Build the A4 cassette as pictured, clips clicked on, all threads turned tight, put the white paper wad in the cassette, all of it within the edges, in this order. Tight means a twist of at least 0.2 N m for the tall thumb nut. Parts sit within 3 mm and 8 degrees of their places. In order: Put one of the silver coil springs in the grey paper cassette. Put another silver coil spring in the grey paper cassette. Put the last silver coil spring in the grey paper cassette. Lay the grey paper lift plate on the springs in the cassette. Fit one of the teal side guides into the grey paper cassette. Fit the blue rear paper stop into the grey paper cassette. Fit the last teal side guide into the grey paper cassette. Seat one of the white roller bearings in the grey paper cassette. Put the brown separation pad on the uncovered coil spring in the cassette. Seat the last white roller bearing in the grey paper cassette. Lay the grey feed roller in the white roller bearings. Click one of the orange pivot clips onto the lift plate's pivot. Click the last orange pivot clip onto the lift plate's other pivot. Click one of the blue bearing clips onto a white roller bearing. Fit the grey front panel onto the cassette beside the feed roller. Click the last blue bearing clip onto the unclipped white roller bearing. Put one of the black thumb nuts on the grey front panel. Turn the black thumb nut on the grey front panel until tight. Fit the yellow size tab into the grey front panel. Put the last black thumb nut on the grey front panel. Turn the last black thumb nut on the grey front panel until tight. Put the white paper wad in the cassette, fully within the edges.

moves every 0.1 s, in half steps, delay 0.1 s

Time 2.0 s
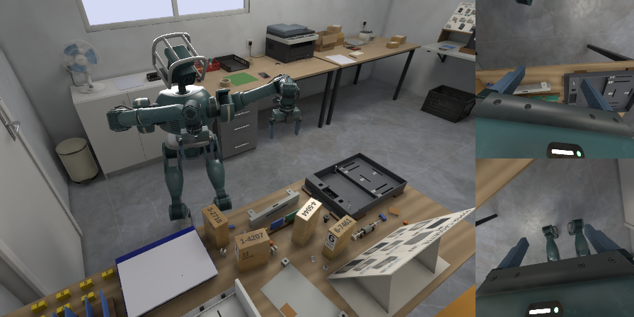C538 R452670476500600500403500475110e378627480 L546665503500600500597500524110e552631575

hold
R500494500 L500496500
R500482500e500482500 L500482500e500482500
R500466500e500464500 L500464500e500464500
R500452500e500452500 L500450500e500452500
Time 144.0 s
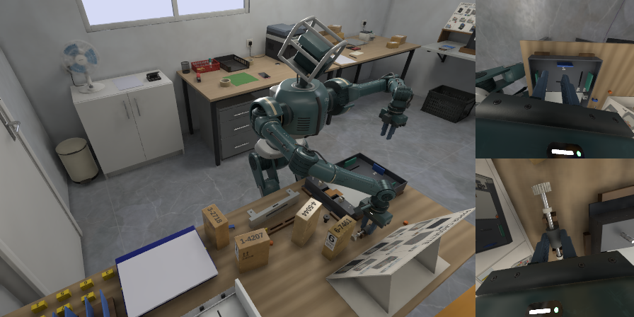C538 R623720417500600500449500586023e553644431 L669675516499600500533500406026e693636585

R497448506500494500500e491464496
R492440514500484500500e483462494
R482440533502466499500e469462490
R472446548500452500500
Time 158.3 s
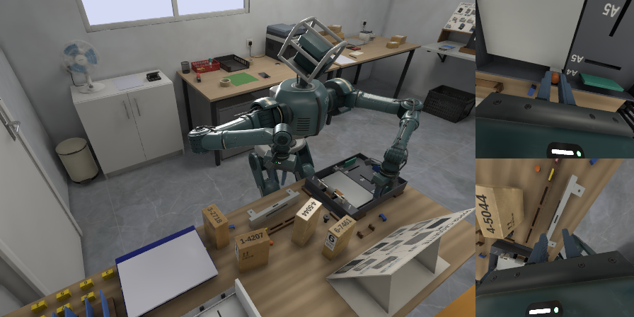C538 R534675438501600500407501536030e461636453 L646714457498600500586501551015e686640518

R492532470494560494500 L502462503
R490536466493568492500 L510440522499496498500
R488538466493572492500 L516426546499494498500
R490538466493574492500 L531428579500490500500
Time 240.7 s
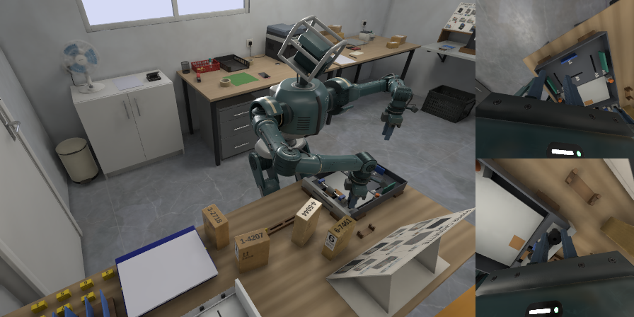C538 R611705437500600500484500401024e537639426 L669675516500600500481500402035e694636585

R500500500500596500500
R500500500500620500500
R500500500500624500500e503492501
R500500500500624500500
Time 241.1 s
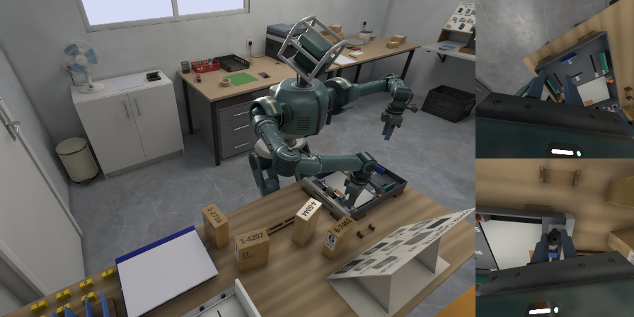C538 R611705437500600500426500433024e537639426 L669675516500600500481500402035e694636585

R500500500500624500500
R500500500500624500500
R500500500500624500500
R500500500500624500500
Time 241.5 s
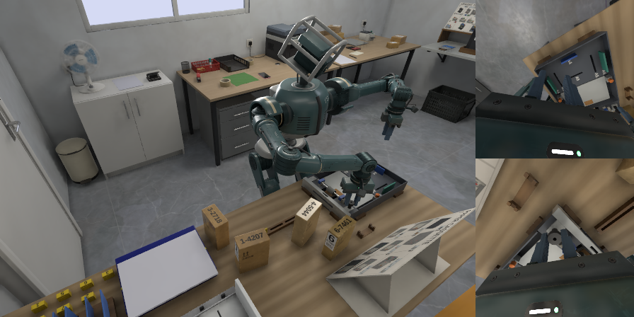C538 R611705437501600500401500515024e537638426 L669675516500600500481500402035e694636585

R500500500500624500500e503494501
R500500500500626500500
R500500500500626500500
R500500500500624500500
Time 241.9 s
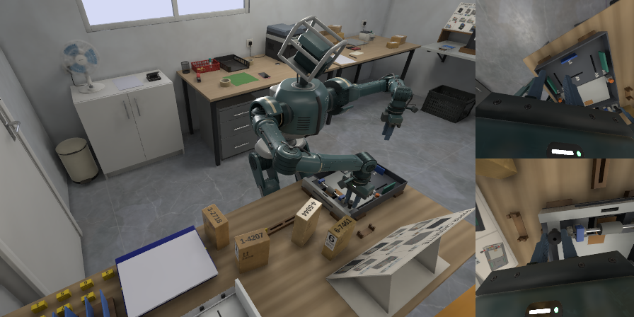C538 R611705437500600500450500587024e537638426 L669675516500600500481500402035e694636585

R500500500500624500500
R500500500500626500500e503494501
R500500500500626500500
R500500500500624500500
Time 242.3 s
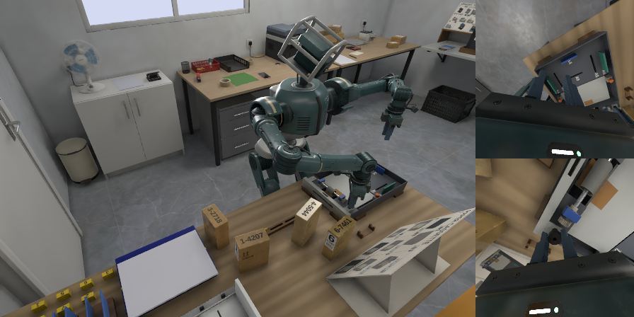C538 R611705437500600500536500593024e537637426 L669675516500600500481500402035e694636585

R500500500500624500500
R500500500500624500500
R500500500500622500500e505492502
R500500500500604500500
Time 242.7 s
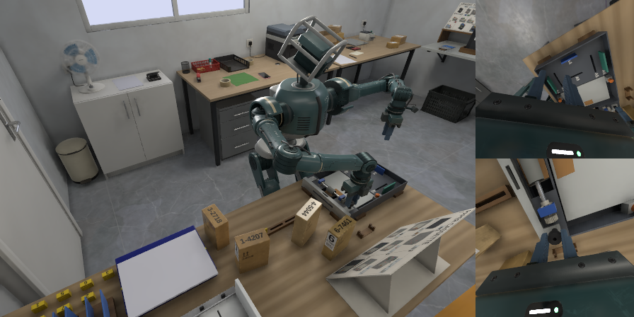C538 R611705437500600500595500531024e537637426 L669675516500600500481500402035e694636585

R500500500500584500500
R500500500500572500500
R500500500500570500500
R500500500500570500500
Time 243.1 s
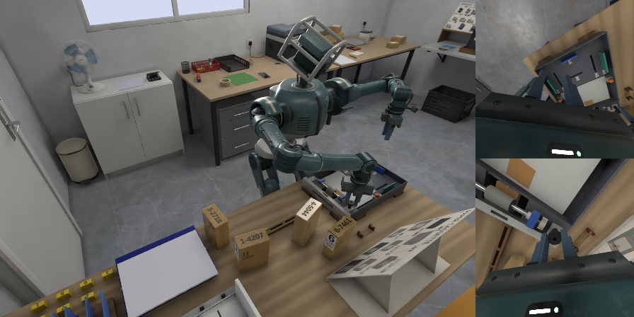C538 R611705437500600500594500465024e538636426 L669675516500600500481500402035e694637585

R500500500500564500500
R500500500501542502500
hold
hold
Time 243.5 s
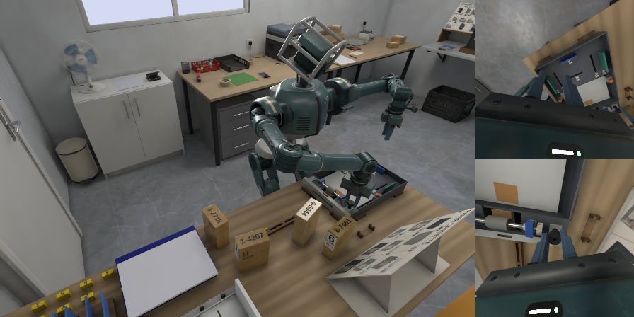C538 R611705437500600500579500439023e538636426 L669675516500600500481500402035e694637585

R500500500500502500500
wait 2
R500500500500518500500
R500500500500534500500
R500500500500542500500
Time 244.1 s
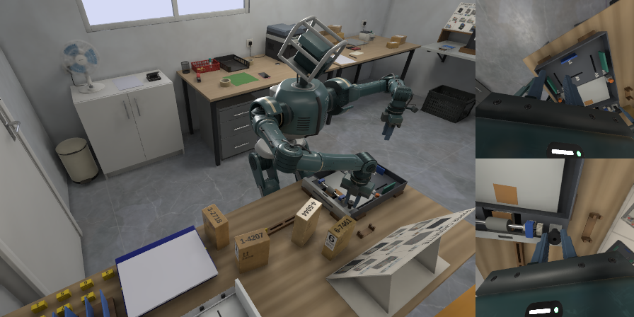C538 R611705437500600500577500436023e538636426 L669675516500600500481500402035e694637585

R500500500500542500500
R500500500500528500500
hold
hold
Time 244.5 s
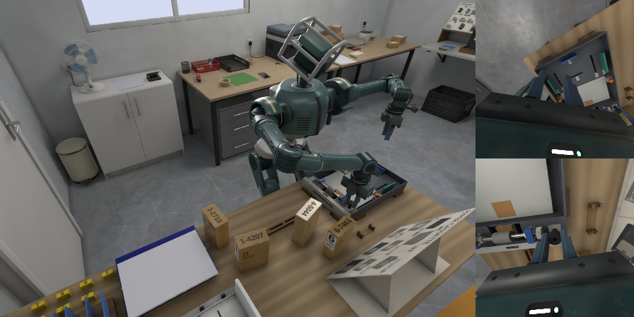C538 R611705437500600500558500419023e538636426 L669675516500600500481500402035e694637585

R500500500500504500510
R500500500500504500508
hold
hold
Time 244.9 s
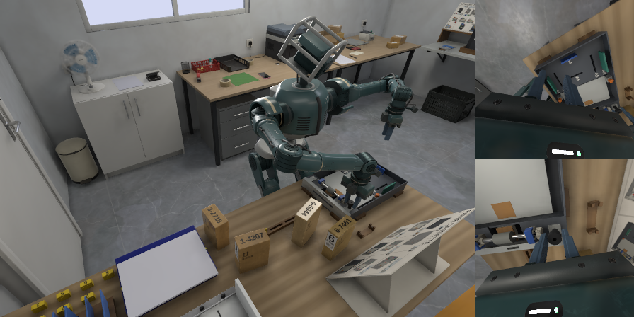C538 R611705437500600500557500418031e538636426 L669675516500600500481500402035e694637585

R500496500
R500482500500498500500
R497462499500494500500
R486442496500484500500
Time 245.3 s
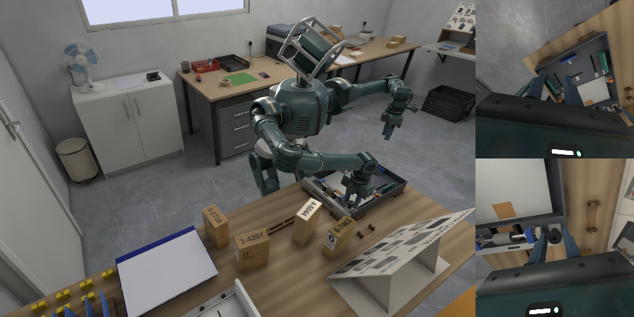C538 R611704437500600500557500418031e537635426 L669675516500600500481500402035e694637585

R473434492500472500497
R452444488500454500500e448468497
R437460485500440500497
R430468482501432502500
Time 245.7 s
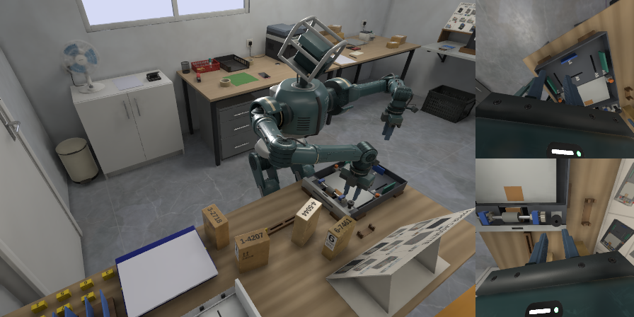C538 R605692436501600500572500431028e531629425 L669675516500600500481500402035e694637585

R430470482501432502500
R428470483501432502500
R428470483500432500495
R430470482500432500500
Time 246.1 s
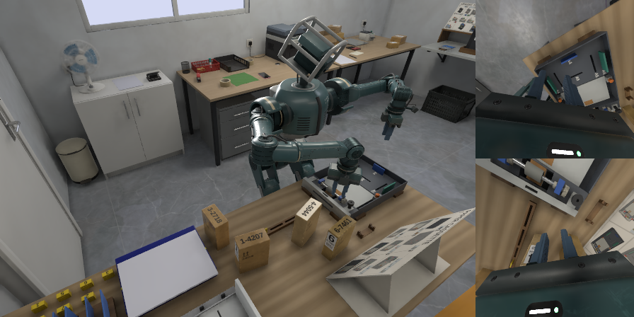C538 R591685432500600500596500473025e516627425 L669675516500600500481500402035e694637585

R430472482500432500500
R430472482500432500500
R427476481501430502497
R427482481501430502500e435502523
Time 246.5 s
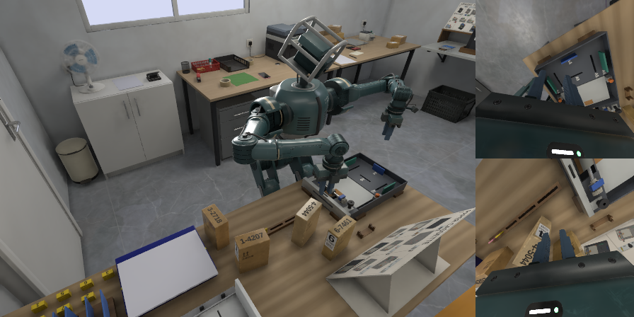C538 R576679428501600500598499522020e500628428 L669675516500600500481500402035e694637585

R428490483500430500500
R430494482500430500500
R430500482500430500500
R427508481501430502500
